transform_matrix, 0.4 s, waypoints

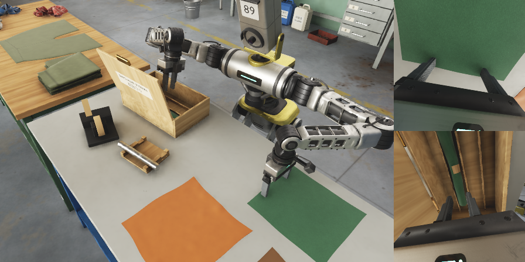R 327 -247 138, 24 -1 -97, -97 2 -24, 31. L 377 311 13, 0 0 -100, 99 -11 0, 106. Base. Camera 1009 524 780, -56 -51 -66, -67 74 0
right matrix: -0.024 -0.971 0.236 0.327 -1.000 0.024 -0.006 -0.247 0.000 -0.236 -0.972 0.138; gripper: 0.031
left matrix: 0.114 0.993 0.001 0.377 0.993 -0.114 0.005 0.311 0.005 0.000 -1.000 0.013; gripper: 0.106
base: 0.000 0.000 0.000

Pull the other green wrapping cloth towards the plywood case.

right matrix: -0.024 -0.971 0.236 0.327 -1.000 0.024 -0.005 -0.247 -0.001 -0.236 -0.972 0.138
left matrix: 0.115 0.993 0.000 0.367 0.993 -0.115 0.001 0.160 0.001 -0.001 -1.000 0.012
